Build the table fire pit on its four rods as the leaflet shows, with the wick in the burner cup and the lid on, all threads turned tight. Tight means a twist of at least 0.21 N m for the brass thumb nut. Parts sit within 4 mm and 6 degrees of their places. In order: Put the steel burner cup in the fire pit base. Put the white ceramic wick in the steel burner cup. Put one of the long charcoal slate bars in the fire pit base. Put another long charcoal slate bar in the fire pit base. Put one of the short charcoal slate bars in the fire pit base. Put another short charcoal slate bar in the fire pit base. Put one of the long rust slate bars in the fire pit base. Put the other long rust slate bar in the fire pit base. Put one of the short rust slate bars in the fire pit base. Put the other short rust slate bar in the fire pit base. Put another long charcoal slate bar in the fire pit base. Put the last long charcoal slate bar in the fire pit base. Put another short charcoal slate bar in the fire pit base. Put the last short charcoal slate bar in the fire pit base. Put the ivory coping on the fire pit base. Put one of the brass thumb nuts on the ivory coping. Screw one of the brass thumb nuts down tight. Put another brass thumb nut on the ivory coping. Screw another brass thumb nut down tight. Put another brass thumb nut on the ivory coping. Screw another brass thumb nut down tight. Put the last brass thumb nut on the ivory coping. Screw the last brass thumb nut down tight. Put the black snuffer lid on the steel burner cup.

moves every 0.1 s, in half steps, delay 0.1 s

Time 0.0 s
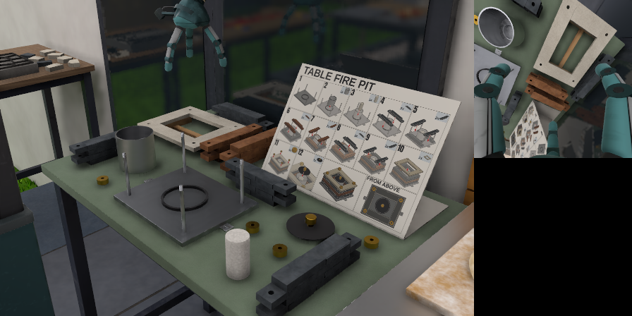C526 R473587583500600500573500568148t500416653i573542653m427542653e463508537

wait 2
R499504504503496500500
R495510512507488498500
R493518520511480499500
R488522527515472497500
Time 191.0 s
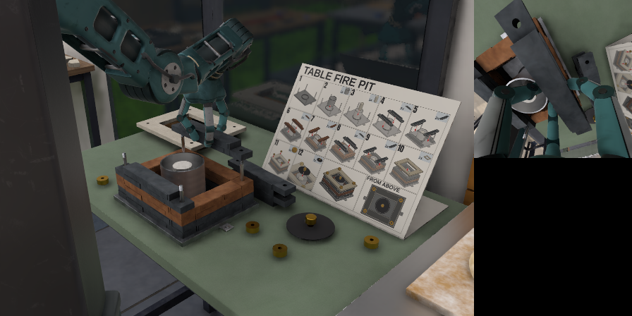C526 R484615514499600499596501472040t500475651i530517653m478513651e467559454

R500512500i478489491m512499496
Ri478489491m512499496
Ri478489491m512499496
Ri478489491m512499496
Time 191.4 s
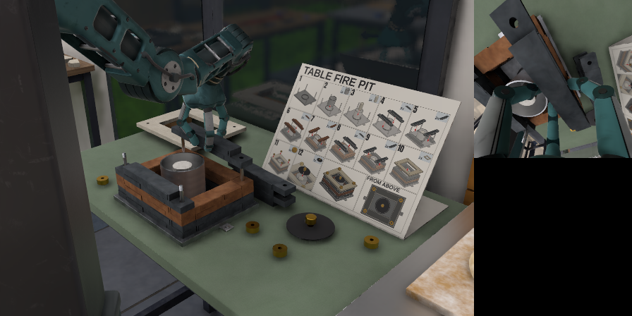C526 R484617514499600499596501472040t500475650i530517653m478513651e467559454

Ri478489491m512499496
Ri478489491m512500496
R502498502494500496500i478489491m512500496
R502498502488500493500i478489491m512500496
R502498506i478489491m512500496
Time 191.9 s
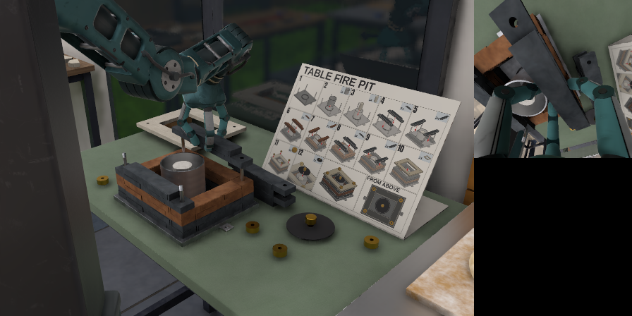C526 R485618514501600496596498472040t500475650i530517653m478513651e467558454

R498494506496500498500i478489491m512500496
R496494502i477489490m512500496
R494492500i477489490m512500496
R492494496i477489490m512500496
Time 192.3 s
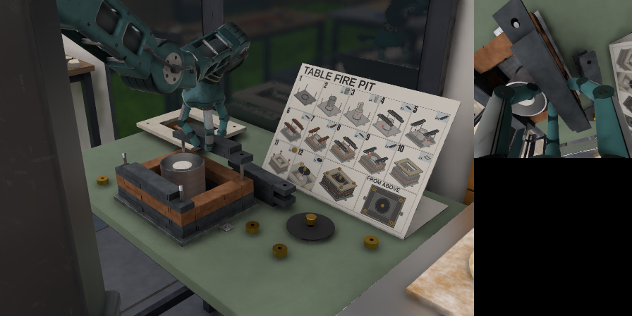C526 R484618515502600493596496472040t500475651i530517653m478513651e467556457

R494496496t501504499i477489490m512501496
R496496494i477489490m511501496
R498496492i477489490m511501496
R502496492i477489490m511501496
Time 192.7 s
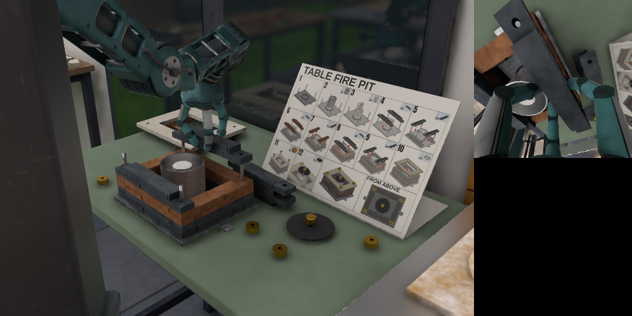C526 R484618515502600494596496472040t500475651i530518653m479512650e467557456

R502496494i477489490m511501496
R500496498i477489490m511501496
R498496500i477489490m511502497
Ri477489490m511502497
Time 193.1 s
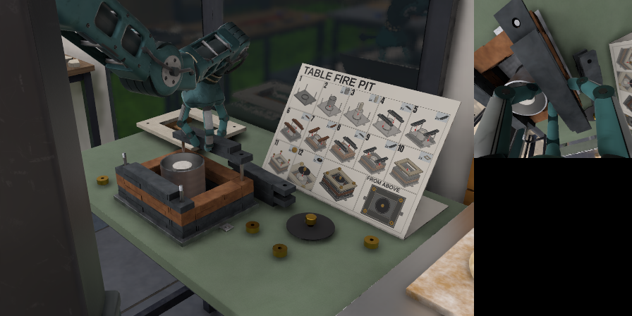C526 R484618515502600493596496472040t500475651i530517653m478512650e467557456

Ri477489490m511502497
Ri477489490m511502497
Rt501503499i477489490m511502497
Rt501503499i477489490m511502497
Rt501503499i477489490m511502497
R500500498502500502500t501504499i477489490m511502497
R500508498506498504500t501504499i477489490m511502497
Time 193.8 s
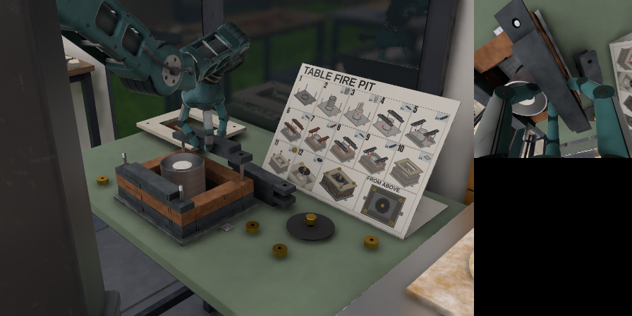C526 R484618515502600493596496472040t500475651i530517653m478513651e467557456

R498510496506498504500i477489490m511502497
R498504498504500502500t501503498i477489490m511502497
Rt501503498i477489490m511502497
Rt501504498i477489490m511502497
